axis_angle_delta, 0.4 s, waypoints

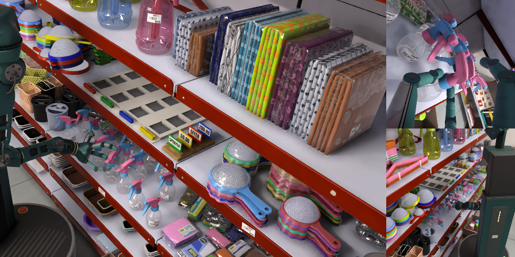R 355 250 109, 96 15 -25, 26 -84 49, 69, tips 0 -26 152, 63 37 152, -26 15 154. Base. Camera 940 -1126 1315, -14 82 -56, 96 25 12

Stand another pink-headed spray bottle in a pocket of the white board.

gripper: 5.2; thumb: 0.0 0.1 0.1; index: 0.1 0.0 0.0; middle: 0.7 -0.5 -0.2
base: 0.0 0.0 0.0
